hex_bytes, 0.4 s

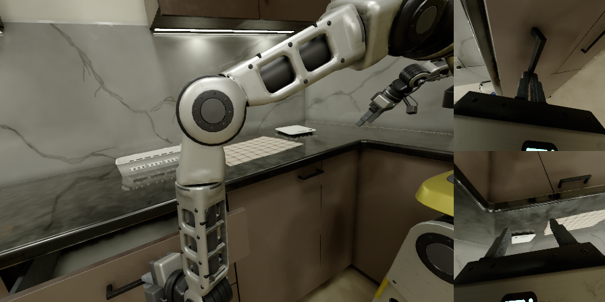R 545 178 845, -38 76 52, -83 -2 -56, 80. L -219 387 370, -75 38 55, 19 91 -38, 6. Camera 1139, -3 27 96, 99 11 0

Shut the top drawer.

7FF8038017FF8007FF45E95C67AAF48007FE7FFEEC
